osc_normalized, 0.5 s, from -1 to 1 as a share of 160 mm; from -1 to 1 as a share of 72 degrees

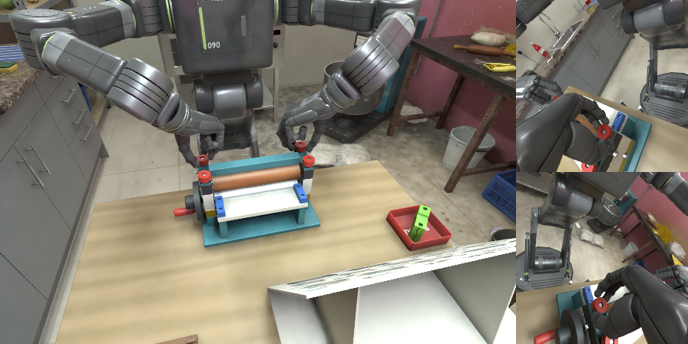R 461 -125 1059, 0 1 -100, -72 70 1, 22, tips 14 30 123, 25 66 125, 5 67 125, -10 40 60, -22 40 54. L 465 100 1056, 0 1 -100, 58 82 1, 23, tips 16 -30 124, 24 -67 125, 6 -67 125, -10 -40 60, -22 -40 55. Base. Camera 966 -112 1429, -75 17 -64, 23 97 -1

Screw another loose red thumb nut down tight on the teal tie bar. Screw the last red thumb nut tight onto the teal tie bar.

[0.002, 0.012, 0.005, -0.002, -0.003, 0.455, 0.72, 0.012, 0.045, -0.010, -0.008, -0.027, -0.006, 0.002, -0.021, -0.004, 0.001, 0.005, 0.028, 0.004, -0.003, 0.021, -0.013, 0.007, 0.000, -0.001, -0.001, 0.456, 0.90, -0.002, -0.055, -0.017, -0.007, 0.032, -0.012, -0.001, 0.021, -0.011, 0.001, -0.006, 0.027, 0.002, 0.003, 0.017, 0.000, 0.000, 0.000]
